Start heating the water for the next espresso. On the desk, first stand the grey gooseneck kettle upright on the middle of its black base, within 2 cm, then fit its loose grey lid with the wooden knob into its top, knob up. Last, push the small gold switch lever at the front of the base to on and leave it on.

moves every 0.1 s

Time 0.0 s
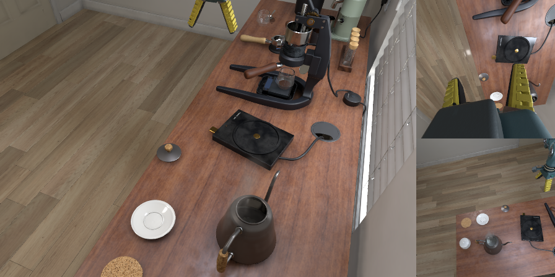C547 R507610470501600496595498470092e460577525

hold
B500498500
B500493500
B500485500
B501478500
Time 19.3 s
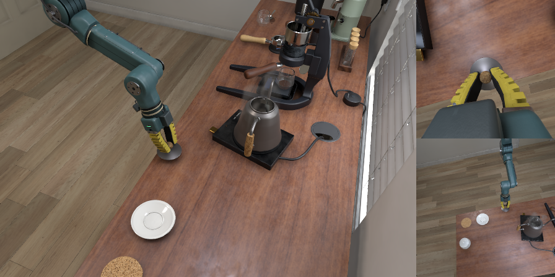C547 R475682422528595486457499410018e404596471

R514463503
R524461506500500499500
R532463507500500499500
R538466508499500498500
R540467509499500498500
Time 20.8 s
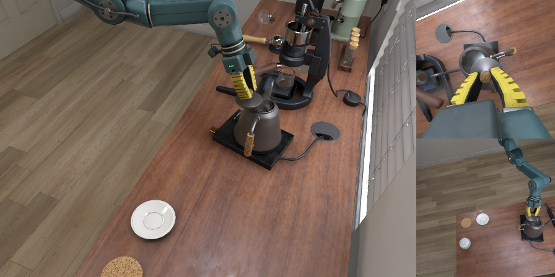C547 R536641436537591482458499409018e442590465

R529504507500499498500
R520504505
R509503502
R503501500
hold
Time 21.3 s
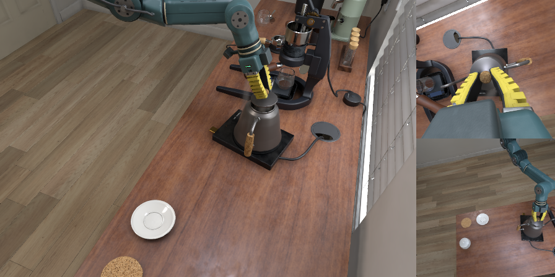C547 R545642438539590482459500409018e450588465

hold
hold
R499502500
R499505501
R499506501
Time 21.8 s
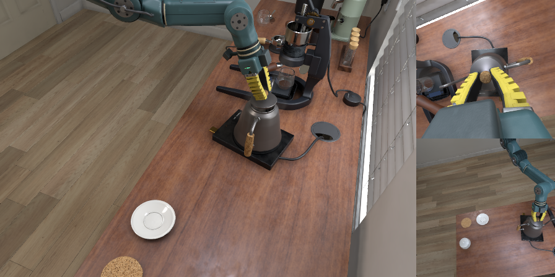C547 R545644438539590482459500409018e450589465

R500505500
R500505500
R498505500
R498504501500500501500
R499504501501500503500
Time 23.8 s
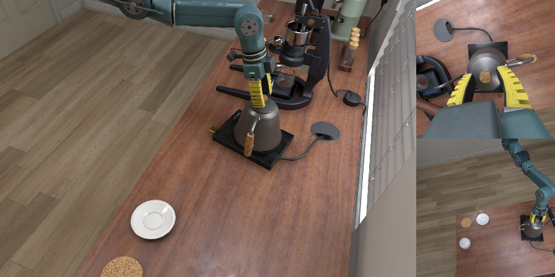C547 R545647438529595487459500409047e457586464

R498482500
R492481502500501500500
R482487505500503500460
R471498508500504499460
R462508511499505499460
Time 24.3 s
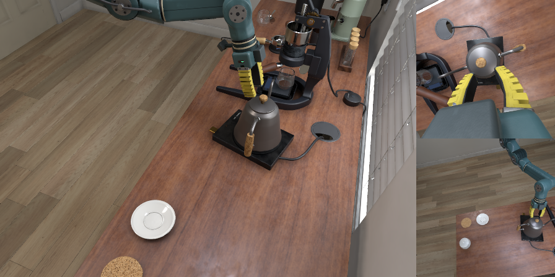C547 R536641441529594485455500411035e449587465

R456513512499505499460
R456515512499506499500
R458522511499506500500
R463530510500505500500
R471538507500504499500
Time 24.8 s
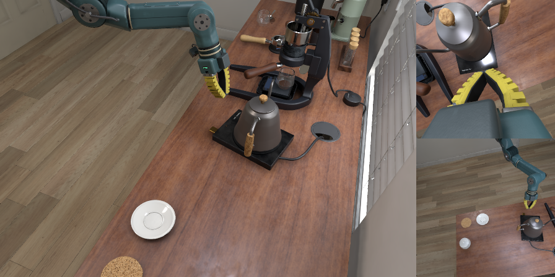C547 R514653447529594481446500416000e425594467

R481544505500504499500
R491547503
R497547501500502500500
R499543501
R500536500500501499500
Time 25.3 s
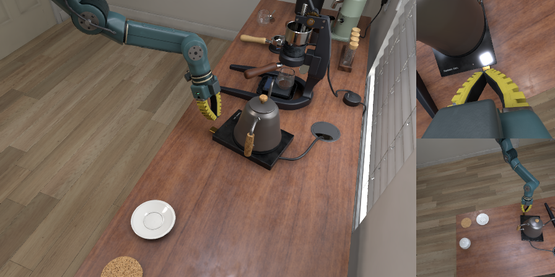C547 R510675448528594479442500418000e423599467

R500526500
R500518500
hold
R500502500
hold
hold
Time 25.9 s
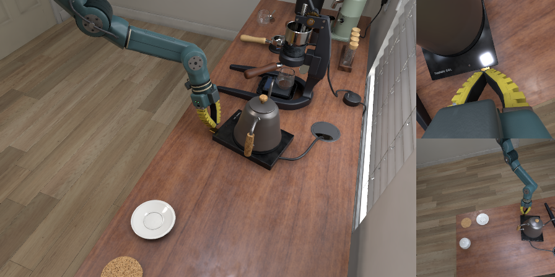C547 R510684448529593479442500419000e425601467

R500504500
R500508500
R500509500
R500508500
R500509500
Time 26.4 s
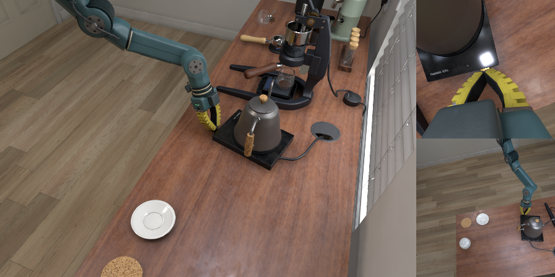C547 R510687448529593479442500419000e427602467

R499509500
R500505500
hold
hold
R499492500
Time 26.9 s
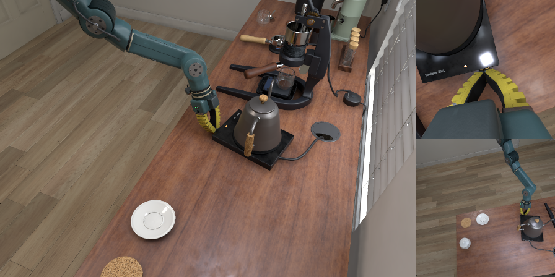C547 R510690448529593479442500419000e427602467

R497483502500500500540
R494474504500500500540
R491468507500500500540
R487464510500500501540
R484462512500500501540
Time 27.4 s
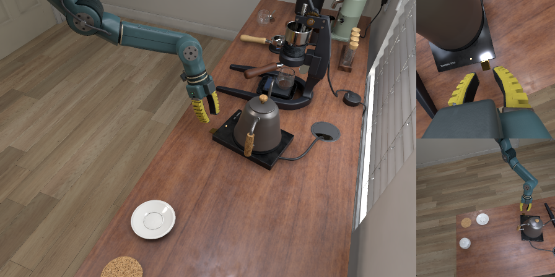C547 R507677450529593479442500419034e418599467

R484465512500500501540
R486471510500500501537
R490478508
R493484505501501501500
R496492503
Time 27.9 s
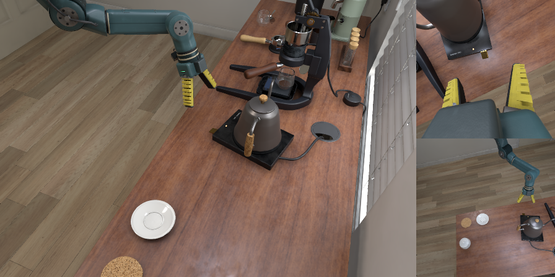C547 R499660456528594480442500419092e410595465

hold
hold
hold
hold
hold
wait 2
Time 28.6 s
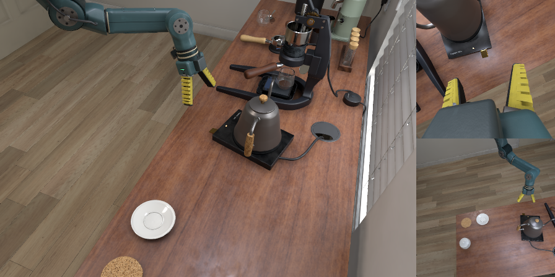C547 R499660456528594480441500419092e409595465

hold
hold
hold
hold
hold
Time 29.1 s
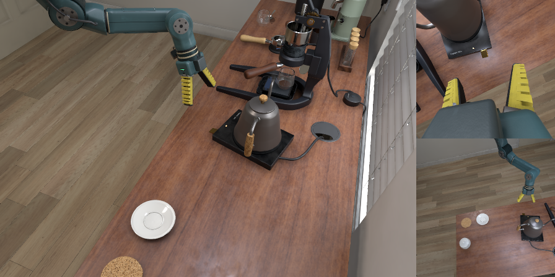C547 R499660456528594480441500419092e409595465

hold
hold
hold
hold
hold
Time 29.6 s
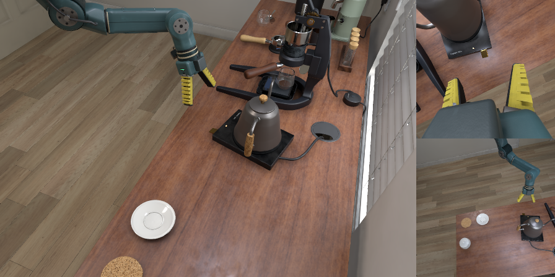C547 R499660456528594480441500419092e409595465

done
